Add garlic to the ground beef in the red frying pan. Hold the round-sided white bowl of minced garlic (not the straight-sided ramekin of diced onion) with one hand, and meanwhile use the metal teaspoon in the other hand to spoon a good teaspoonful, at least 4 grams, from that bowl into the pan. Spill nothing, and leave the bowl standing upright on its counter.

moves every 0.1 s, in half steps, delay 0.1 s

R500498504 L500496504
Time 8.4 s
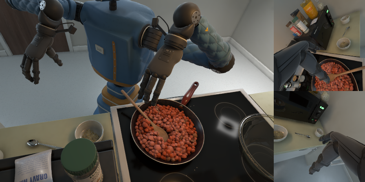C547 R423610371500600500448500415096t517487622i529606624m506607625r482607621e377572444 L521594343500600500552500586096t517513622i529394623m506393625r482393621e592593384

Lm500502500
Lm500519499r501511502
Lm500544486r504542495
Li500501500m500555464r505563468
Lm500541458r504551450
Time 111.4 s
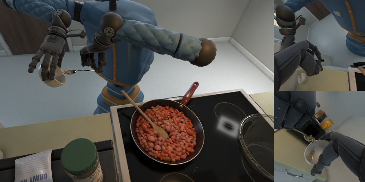C547 R431608367486587452508453412096t511486620i529610621m506607627r478644597e367575452 L468609375497596474578486439000t517464608i524449609m506456568r487459561e560574367

L561482511494486503500
L561484511496486502500
L559486509496486502500
L562488507496484502500
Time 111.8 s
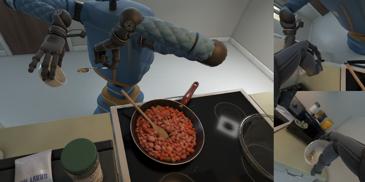C547 R431607367486587452508453412096t511486620i529610621m506607627r478644597e367575452 L481606377497595470584486448000t517464608i524449609m506456568r487459561e572577372

L568490506498482502500
L576494505500482500500
L580498503500482500500
L582502502500480500500
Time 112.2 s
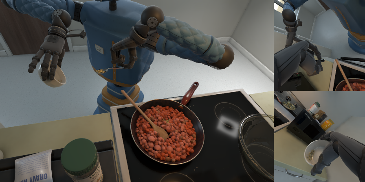C547 R431607367486587452509453412096t511486620i529610621m506607627r478644597e367575452 L497605377500595468591486460000t517464608i524449609m506456568r487459561e585585379

L585504500502478498500
L585506498502478498500
L583508500504478500500
L576510501504476500500
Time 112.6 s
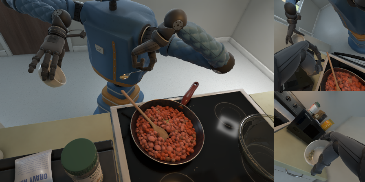C547 R431608367486587452508453412096t511486620i529610621m506607627r478644597e367575452 L516607376505595470596487475000t517464608i524449609m506456568r487459561e597599389

L566516500508476503500
L556522501509476505500
L546528503513474510500
L536534504515474512500
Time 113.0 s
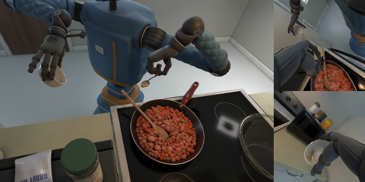C547 R431608367486587452508453412096t511486620i529610621m506607627r478644597e367575452 L531612376506597477599493493000t517464608i524449609m506456568r487459561e603612400

L530536504516474514500
L528536503518474514500
L528536503518474514500
L528536501516474514500
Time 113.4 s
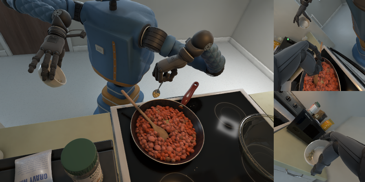C547 R431608367486587452508453412096t511486620i529610621m506607627r478644597e367575452 L537621377498600491599503513000t517464608i524449609m506456568r487459561e606623413

L526532499516474516500
L524530499518476516500
L523524497518480518500
L519516496518484522500e493528529
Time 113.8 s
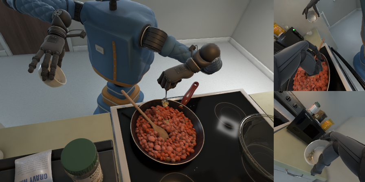C547 R431607367486587452508453412096t511486620i529610621m506607627r478644597e367575452 L543628376486599504594512532000t517464608i524449609m506456568r487459561e607632426

L514506498517490524500e492526519
L510498499517496526500
L508496499517498528500e500504518
L506496499517500530500e504494521
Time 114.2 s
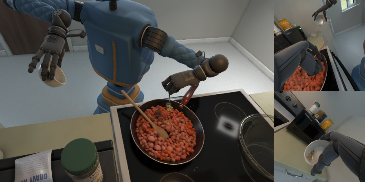C547 R431607367486587452508453412096t511486620i529610621m506607627r478644597e367575452 L545630376466593516588525540000t517464608i524449609m506456568r487459561e605637432

L506492499517500530500e506490521
L508492501517500530500e506486519
L508494499516500532500e506486519
L506494497516500532500e505488513
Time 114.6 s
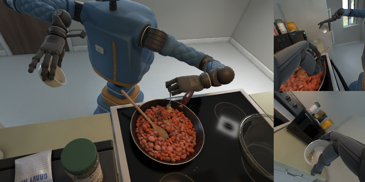C547 R431608367486587452508453412096t511486620i529610621m506607627r478644597e367575452 L546629375446580527580539545000t517464608i524449609m506456568r487459561e606635437

L508494499517500530500e505486511
L508494499517500530500e503490506
L508494499519500530500e500500502
L508494497518500532500e500500500
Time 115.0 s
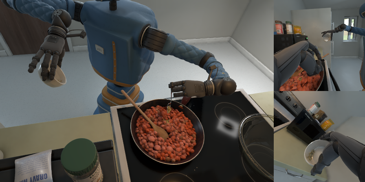C547 R431607367486587452508453412096t511486620i529610621m506607627r478644597e367575452 L547627374429560537569551551000t517464608i524449609m506456568r487459561e607632439

L510494497516500532500e502496502
L510496497517500530500
L508496497517500530500
L508496497517500528500
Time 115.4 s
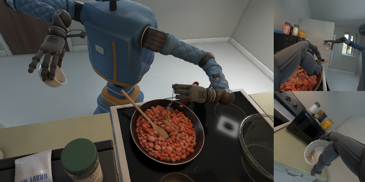C547 R431608367486587452508453412096t511486620i529610621m506607627r478644597e367575452 L549626373417536543556559558000t517464608i524449609m506456568r487459561e607633440

L506498501510500517500e500500500
hold
hold
hold
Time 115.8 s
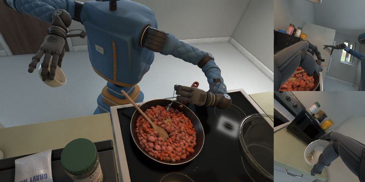C547 R431607367486587452508453412096t511486620i529610621m506607627r478644597e367575452 L550625373414524545549561562000t517464608i524449609m506456568r487459561e606634440

hold
L500496502
hold
hold
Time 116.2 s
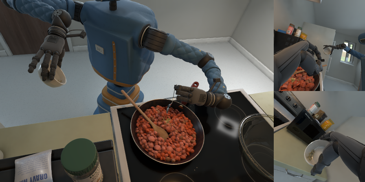C547 R431608367486587452508453412096t511486620i529610621m506607627r478644597e367575452 L550625373414524545550561562000t517464608i524449609m506456568r487459561e606634440

hold
hold
hold
hold
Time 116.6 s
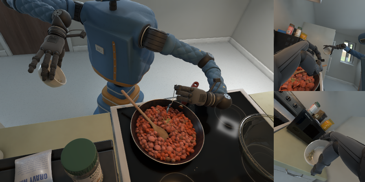C547 R431608367486587452508453412096t511486620i529610621m506607627r478644597e367575452 L550625373414524545550561562000t517464608i524449609m506456568r487459561e606634440

hold
R498490502504502486500 L482482496491510493500
R496486502509504471500 L467468486484520484500
R492486501512506465500 L462464481482524480500
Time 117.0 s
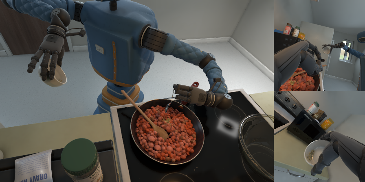C547 R431607367492588454504454411096t511486620i529610621m506607627r478644597e366576452 L548623372418529548555561557000t517464608i524449609m506456568r487459561e607633438

R494486499512506465500 L464466484482524480500e503468424
R500488496510504467500 L463466488480524482500e497470423
R507492491510504467500 L465466488482524482500e494468429
R519496478510506465500 L467468488484522484500
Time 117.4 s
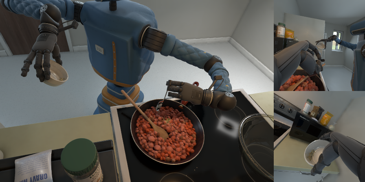C547 R432605366514591462490463407096t511486620i529610621m506607627r478644597e364579453 L540617368433548557573558536000t517464608i524449609m506456568r487459561e608625421

R530504465510506465500 L469472488484518484500
R539508458508506467500 L471474489486518486500
R541508457508506467500 L473474491486518486500
R544510455508506465500 L473474491486518486500
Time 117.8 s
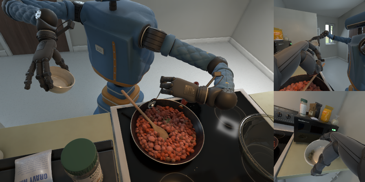C547 R440607358536588468477475406096t511486620i529610621m506607627r478644597e367584447 L535612365449562560584552518000t517464608i524449609m506456568r487459561e606618408

R544512455508506465500 L473474493488516486500
R543520457508506467500 L475476493487514488500
R543528457506504470500 L478480495489514491500
R543544457505504474500 L486486498493510493500
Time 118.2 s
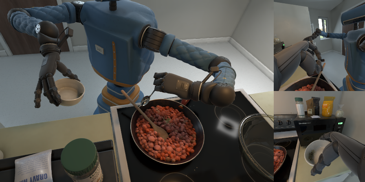C547 R450611347557578472469489406096t511486620i529610621m506607627r478644597e374592439 L529608362462572558590545503000t517464608i524449609m506456568r487459561e602610397

R543560457503506478500 L494490499496504496500
R545570459502506480500 L498494502
R545576463502506482500
R536578468502506486500
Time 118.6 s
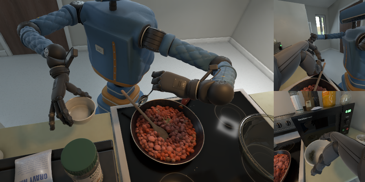C547 R461625337568568473464498407096t511486620i529610621m506607627r478644597e383603431 L528607361466574558591542499000t517464608i524449609m506456568r487459561e600607394

R527578475501504490500
R516574486501502494500
R508570497
R502558502
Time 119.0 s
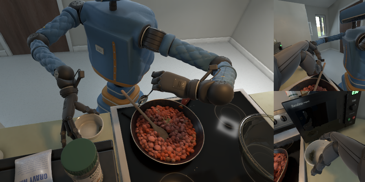C547 R466642331572564472462502407096t511486620i529610621m506607627r478644597e390615428 L528607361466574558591542499000t517464608i524449609m506456568r487459561e600607394

R500548504
R500534504
R500522504
R500508502
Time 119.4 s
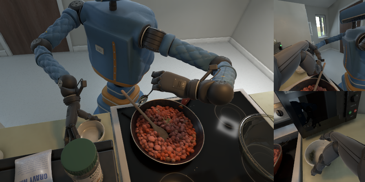C547 R467652331572563472462502407096t511486620i529610621m506607627r478644597e391622429 L528607361466574558591542499000t517464608i524449609m506456568r487459561e600607394

hold
R500502504
hold
hold
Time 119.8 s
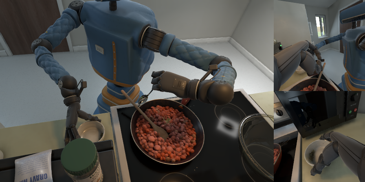C547 R467653331572563472462502407096t512486620i529610621m506607627r478644597e392623429 L528607362466574558591542499000t517464608i524449609m506456568r487459561e600607394

hold
hold
hold
hold
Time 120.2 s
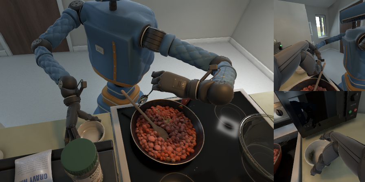C547 R466653331572563472462502407096t512486620i529610621m506607627r478644597e392623429 L528607362466574558591542499000t517464608i524449609m506456568r487459561e600607394

hold
hold
hold
hold
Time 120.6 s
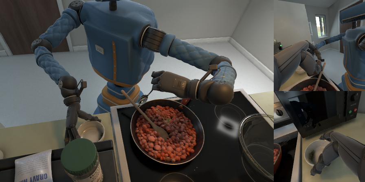C547 R466653331572563472462502407096t512486620i529610621m506607627r478644597e392623429 L528607362466574558591542499000t517464608i524449609m506456568r487459561e600607394

hold
hold
hold
hold
